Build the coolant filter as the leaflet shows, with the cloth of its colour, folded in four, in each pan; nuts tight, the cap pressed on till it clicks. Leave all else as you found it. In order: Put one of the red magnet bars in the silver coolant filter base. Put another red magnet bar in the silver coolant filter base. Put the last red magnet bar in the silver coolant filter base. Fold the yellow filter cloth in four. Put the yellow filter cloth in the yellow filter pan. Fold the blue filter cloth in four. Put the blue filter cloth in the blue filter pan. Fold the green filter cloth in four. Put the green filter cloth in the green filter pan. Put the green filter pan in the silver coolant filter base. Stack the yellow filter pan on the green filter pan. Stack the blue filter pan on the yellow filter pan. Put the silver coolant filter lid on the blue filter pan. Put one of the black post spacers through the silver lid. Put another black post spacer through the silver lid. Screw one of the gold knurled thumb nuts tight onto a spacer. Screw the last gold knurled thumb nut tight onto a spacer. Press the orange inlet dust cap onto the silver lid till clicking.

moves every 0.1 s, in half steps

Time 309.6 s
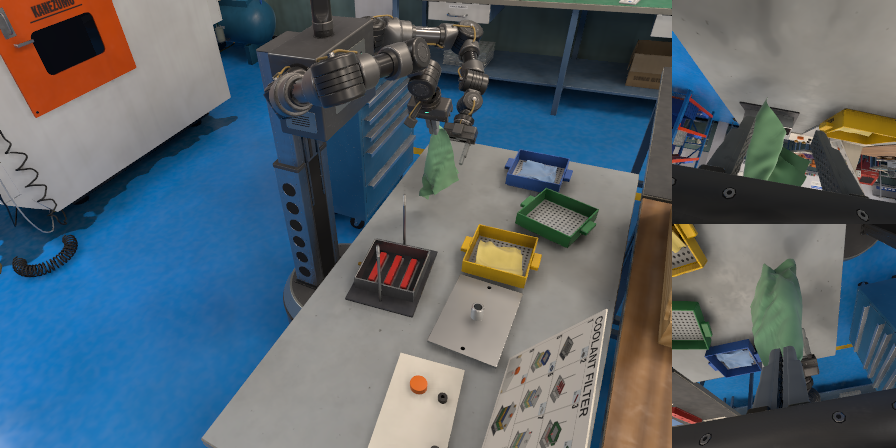C539 R555675559520591537413500549002e492603494 L576728597462561431588500452059e605662704

L503496495499504503500
L507492489497508503497
L513488481496510506500
L517484476494512506500
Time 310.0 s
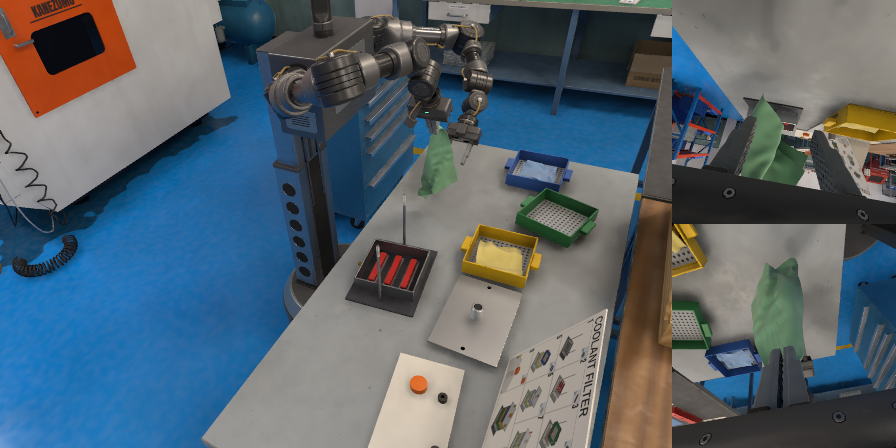C539 R555675559520591537413500549002e492603494 L578726594456559432585501447056e605662702

L521480468492516509497
L523478461489520512493
L524478457487522513500
L523478453485522513496
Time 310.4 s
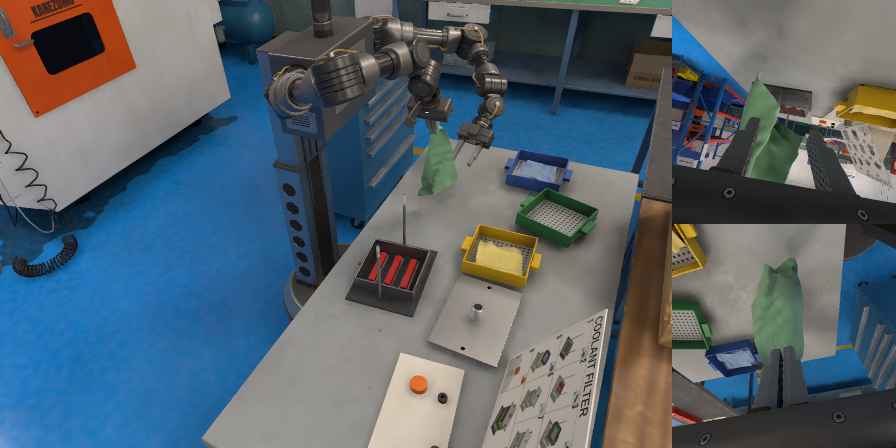C539 R555675559520591537413500549002e492603494 L583722586442549435576503435045e607662692

L518480450485520513500
L513482448483520514496
L506486446483518512500
L497488444485514511500
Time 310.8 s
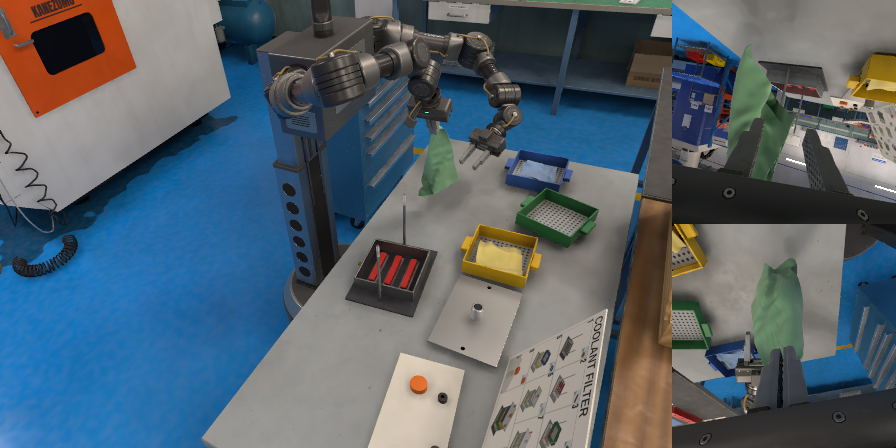C539 R555675559520591537413500549002e492603494 L585718575429536439566501425041e607664677

L485494448490510507500
L478498457493506504500
L472502467
L473504475
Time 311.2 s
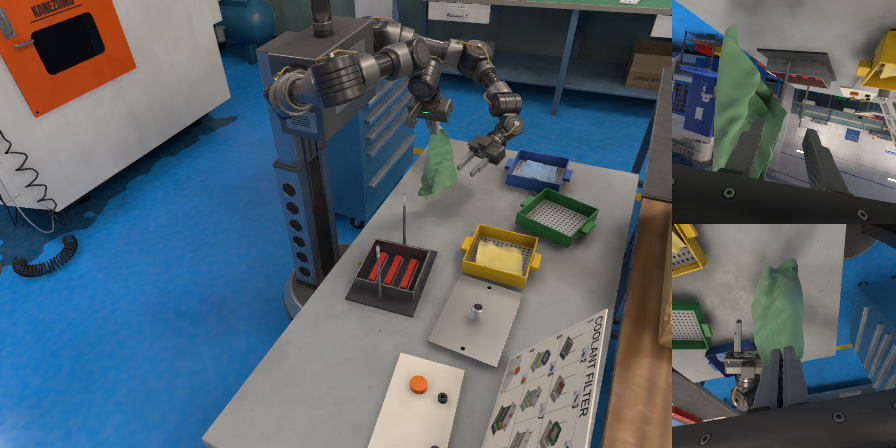C539 R555675559520591537413500549002e492603494 L581718567426531440563500422041e605668667

L474506479
L477510480
L477512480
L475512481
